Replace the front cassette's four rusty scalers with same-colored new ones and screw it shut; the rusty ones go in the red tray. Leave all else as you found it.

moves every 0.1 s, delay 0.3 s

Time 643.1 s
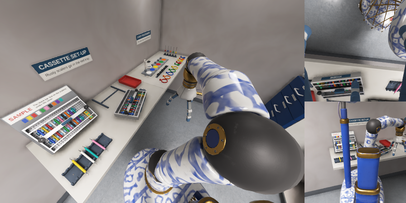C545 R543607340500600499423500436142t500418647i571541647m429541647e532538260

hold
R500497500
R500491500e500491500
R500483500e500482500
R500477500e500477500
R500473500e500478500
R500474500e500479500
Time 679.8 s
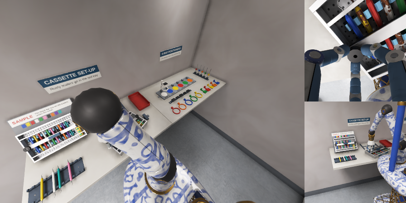C545 R433669318500600500599500487022t500482646i516509646m483510646e472544283

R501500499501442499500t500515493i484490490m520489489
R501499499501442499500t500516492i482489489m522488488
R501499499500442500500
R501500500500442500500m520488488
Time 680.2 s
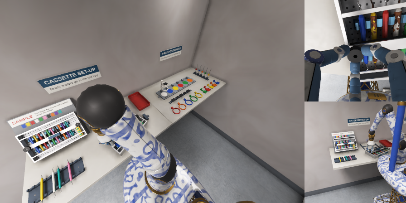C545 R433669317499600500592501539022t500482646i516510646m483509646e474544286

R501500500500441499500t500516492
R500499500500441499500
R501499500500442500500
R501500499500442500500
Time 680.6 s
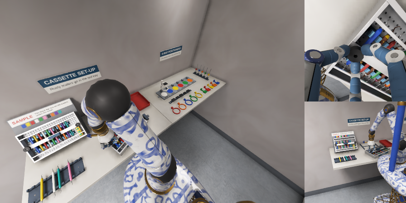C545 R433669317499600501532500595021t500482646i516509646m484510646e477543290

R501500499500442500500
R501499500500442499500
R501499500501441500500
R500500500501441500500
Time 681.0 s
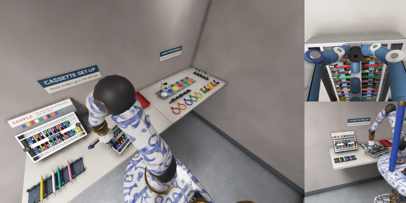C545 R433669317499600500450499587021t500482646i516510646m484510646e479543294

R500499500500442500500
R500499500500442499500
R500500500500442499500i482488489m522487487
R500500500501442500500
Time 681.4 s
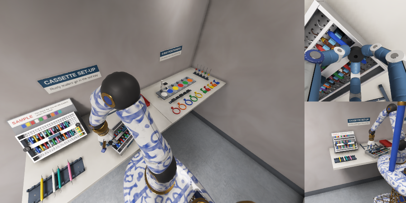C545 R433669317499600501402499520021t500482646i516510646m484510646e482543298

R500499499500442500500
R500499499500441500500
R500500499500441500500
R500500499501442500500
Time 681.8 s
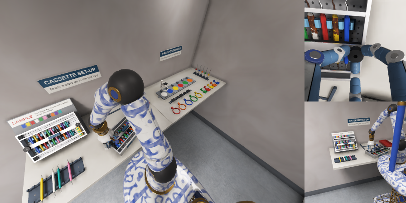C545 R433669318500600501420500440021t500482646i516510646m483509646e484544303

R500500500501442500500
R500500499500442500500
R500500499500445500500
R500500500500465500500
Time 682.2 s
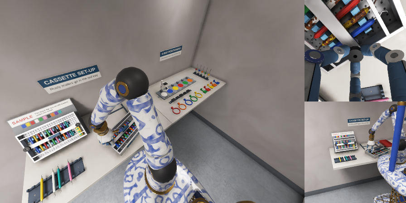C545 R433669318499600500492500400021t500482646i516509646m484509646e487546309

R500500499500487500500
hold
hold
R500496500
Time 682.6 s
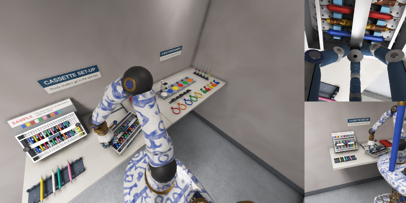C545 R433669318499600500560501420021t500482646i516509646m484509646e490548315

R500492500500500500500
R500490499
R500491500
R500495500
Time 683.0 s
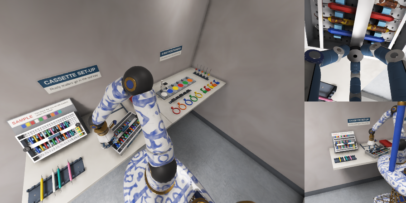C545 R433668318499600500561501421021t500482646i517509646m484509646e491548315

hold
Ri481491489m520487487
hold
hold
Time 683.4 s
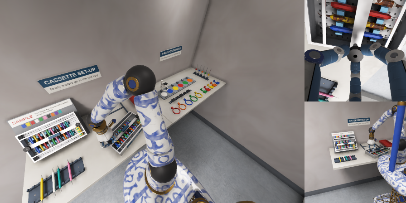C545 R433665318499600500561501421021t500482646i517509646m484509646e492547313

hold
R500496500500510500500
R500494499500521500500
R497494496500533500500
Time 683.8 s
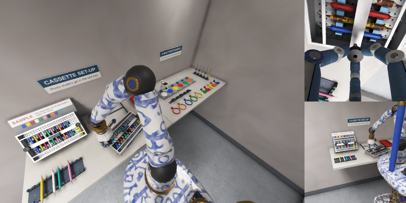C545 R433665317499600500561501421021t500482646i516509646m484509646e492547314

R494497492500543500500
R492498488499550500500
R491499486499554500500
R491499486500556500500
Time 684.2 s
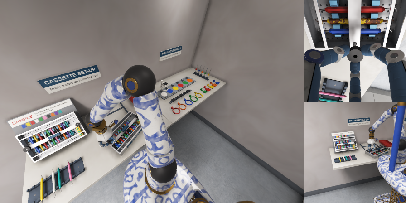C545 R433663317500600500537501407021t500482646i516509646m484509646e491545310

R491500485500556500500
R491500485499556500500
R491500485499555500500
R491500486500555500500
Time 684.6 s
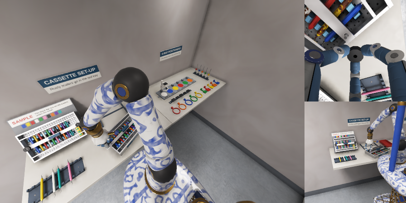C545 R429663311500600501463500407021t500482646i516509646m484509646e487543303

R492500486500554501500
R493501488499547501500
R494504489499539500500
R495513493500529500500t499516492i482489489
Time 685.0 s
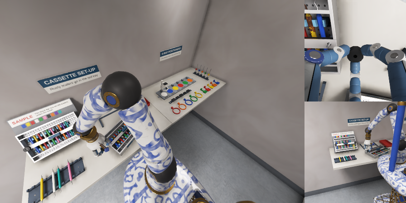C545 R425663305500600500407500462021t500482646i516509646m484509646e482543296

R497522495500520500500
R499528498500510500500
R499529499
R500524500500501501500
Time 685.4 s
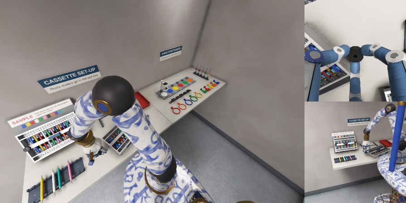C545 R423666301500600500402500520021t500482646i516509646m484509646e478543293

R500516500
R501510500
R500507500t499513494i486492492m516491491
R500504500t500504499i495497498m506497498
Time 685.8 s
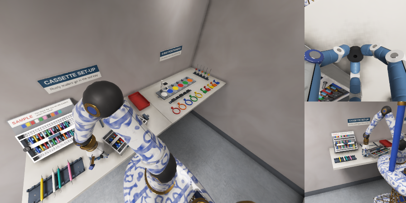C545 R422677300500600500404500529021t500482646i516509646m484509646e470548295

Rt500499500i501500500m499500500
Rt500499500i501501500m499500500
Rt500498500i501501500m499500500
Rt500498499i501501499m498501499
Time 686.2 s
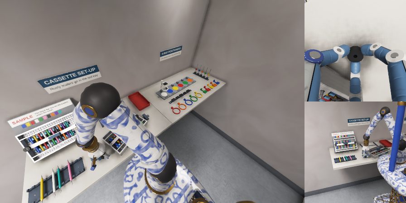C545 R422680300499600500404499529022t500481646i517509646m484510646e467550296

Rt500494500i505503500m495503500
Rt500494500i506503501m494503500
Ri504503501
hold
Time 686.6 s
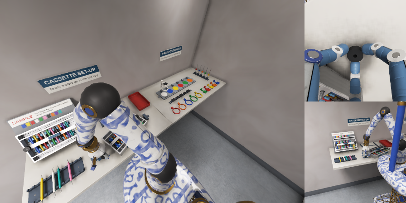C545 R422680300499600500404499529027t500478647i518510646m482511647e467550296

Rt500499500i501501500m499501500
hold
hold
R500489500
R500476500
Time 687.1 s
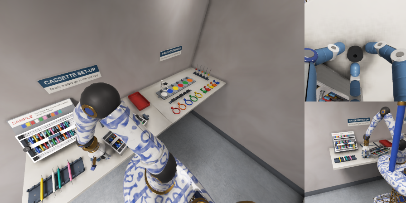C545 R422680300499600500404499529039t500472647i524514646m476514647e467550296

R502463502500502500500
R504457505500507500500
R508463513500518500500
R514474521499530499500
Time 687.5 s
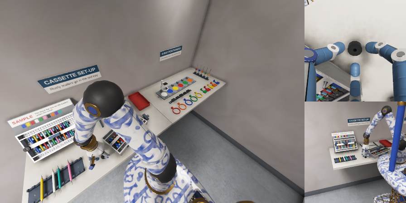C545 R422674300499600500404499529040t500472647i524514646m476514647e471548295

R519486531499543499500
R523494537500551500500
R525498540500555500500
R526499541500557500500
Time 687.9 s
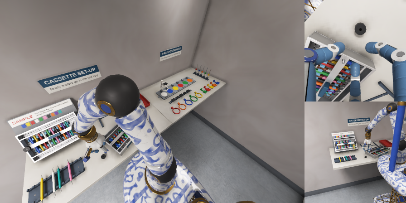C545 R427660307499600500418500558040t500472647i524514646m476514647e482541291

R526499541500557500500
R526499541500557500500
R526499541500557500500
R526500541500557500500
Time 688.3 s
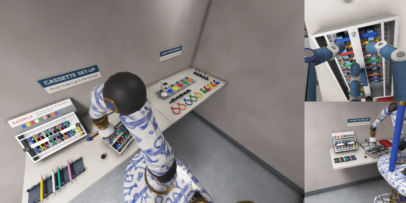C545 R437659323499600500486500599040t500472647i524514646m476514647e486540291

R526499540500557500500
R526499540500557500500
R526499541500557500500e498505514
R526499541501557499500e497506515
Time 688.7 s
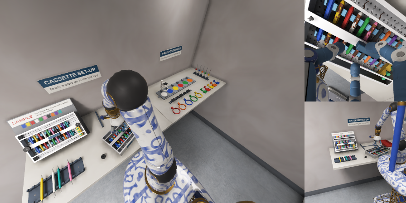C545 R448659340499600499563501577040t500472647i524514646m476514647e487540295

R527499540501557499500
R525499539501555500500
R522499535500549500500
R519500530500542500500
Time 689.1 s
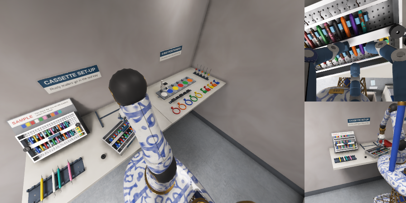C545 R459659357500600500600500505040t500472647i524514646m476514647e486543301

R515500523501532500500
R511499516501523500500
R505499508501512500500
hold
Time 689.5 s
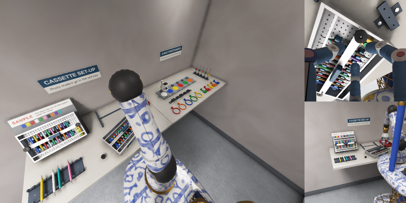C545 R468659371500600500581500441040t500472647i524514646m476514647e483547307

R500500500
hold
R500501500
R500508498
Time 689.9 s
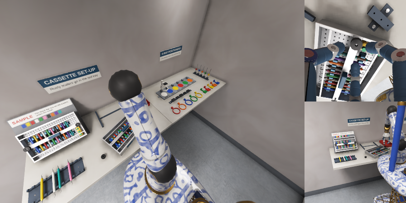C545 R470658374499600501570501429040t500472647i524514646m476514647e481548309

R500515497
R500517497
R501516498
R501513498
R500511499
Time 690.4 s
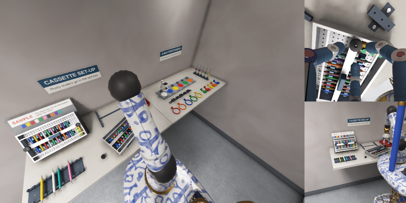C545 R470662374500600501571501429040t500472647i524514646m476514647e481549310

R500509500500500500500
R500509500
R500506500
hold
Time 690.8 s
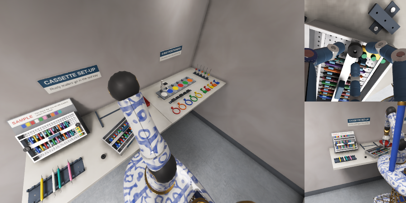C545 R470667373500600501571501429040t500472647i524514646m476514647e479551312

hold
Rt500503500i498499500m503498500
Rt500505500i496498500m505497500
Rt500505500
Rt500505500i496498500m505497500
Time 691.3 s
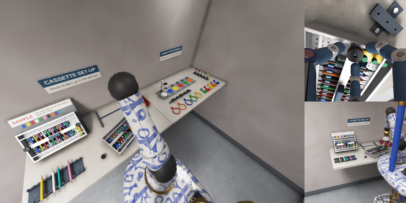C545 R470670373500600500571501429040t500472647i524514646m476514647e478552314

Rt500505500i496497500m505497500
Rt500505500i496497500m505497500
Rt500501500i496497500m505497500
Rt500502499i499499499m502499499
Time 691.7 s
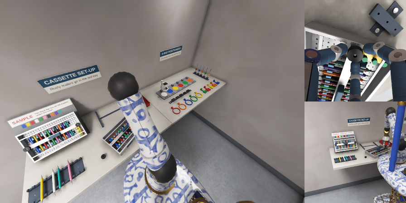C545 R470670373500600500571501429030t500478647i520512646m481511647e478552314

Rt500508496i491495495m510494494
Rt500515493i483491490m518490489
Rt500518491i479488487m522487486
Ri480488488
hold
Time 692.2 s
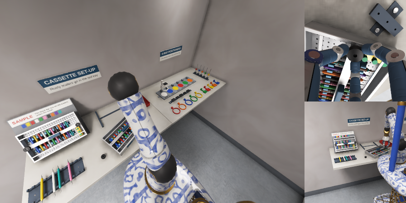C545 R470670373500600500571501429024t500480647i518510646m483509647e478552314

hold
R500499500500477500500
R500499500500453499500
R500499500500442499500
R500499500500442500500
R500499500500442500500
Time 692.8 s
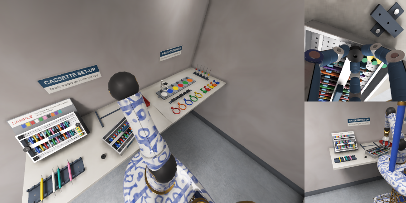C545 R470670373500600500578501438021t500481646i516510646m484509646e479552314

R500499499500441500500
R500499499500441499500
R500499500500442499500
R500499500500442500500
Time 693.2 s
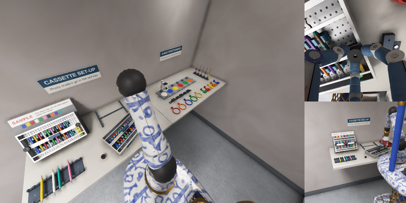C545 R470670373500600500599500517021t500481646i516510646m484509646e485551316

R500499499500442500500
R500499499500442500500
R499499499500442500500e517501508
R499500499500441500500
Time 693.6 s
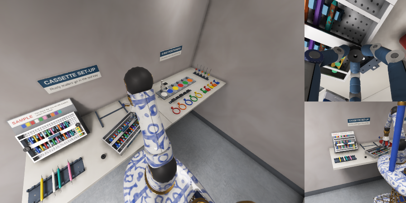C545 R470670373500600500553500585021t500482646i516510646m484509646e491550319

R499500499500441500500
R499499499500442499500
R499499499500442499500i482487489
R500500499500442500500
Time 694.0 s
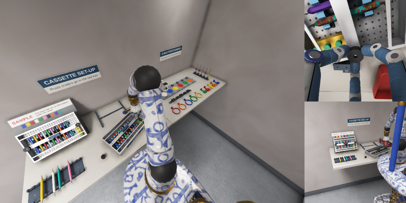C545 R470670373500600500471499596021t500482646i516510646m484509646e497550321

R500500499500442500500
R500500499500441500500
R499500498500441500500i482487489m523489486
R499500498500442500500
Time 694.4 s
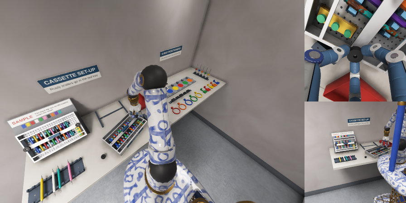C545 R470670373500600501409500542021t500482646i516510645m483509646e503551324

R499500498500442499500e519507509
R500500498500442499500
R500500498500442500500
R500500498500442500500
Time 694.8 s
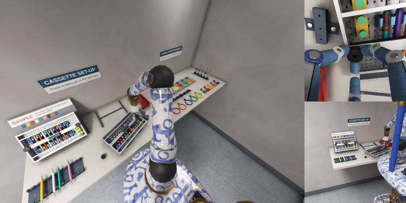C545 R470670373499600501408500460021t500481646i516509645m484509646e510553327

R500500498500445500500t500513494i486491492m517491491
R500500498500466500500t500505499i495497498m506497498
R500500498499493500500t500499500i500501500m499500500
R500500499499523500500i501501500m499501500
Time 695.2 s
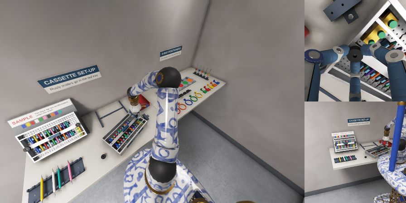C545 R470670373500600501469501405021t500481646i516509646m484509646e518557331

R500500499499545500500t500499499i501501500m498501500
R500500499500556500500t500499499i501502499m498501499
R500500500500559500500t500496500i504503500m494503500
R500500500499559500500t500495500
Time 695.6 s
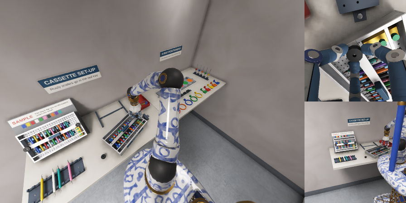C545 R470670373500600500485500401025t500478647i518509646m483509647e519557331

R500499500499558500500t500496500i504502501
R500499500500558500500t500499500
R500499500500558500500
R500500500500558500500i501501500m500501500
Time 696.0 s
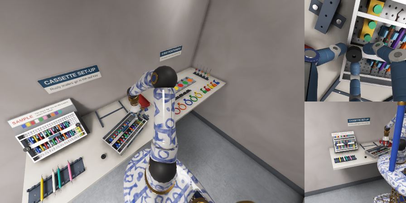C545 R470670373500600500417500444034t500474647i521512646m478512646e512554328

R500500501500558500500e488497494
R500500500500558500500
R501500500500558501500
R500499500500558501500
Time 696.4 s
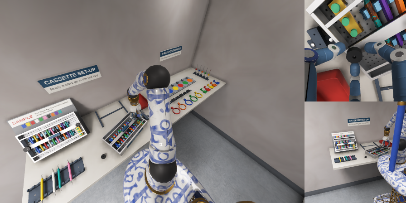C545 R470670373500600500403500525037t500473647i523513646m477513647e504552325

R500499500500558500500
R500500500499558500500
R500500500500558500500
R500500500500558500500
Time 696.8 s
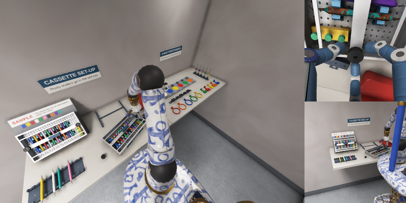C545 R470670373499600500454499589038t500473647i523513646m477514647e499550322

R500499500500557501500
R500500500500557501500
R501500500500558500500
R500500500500558500500
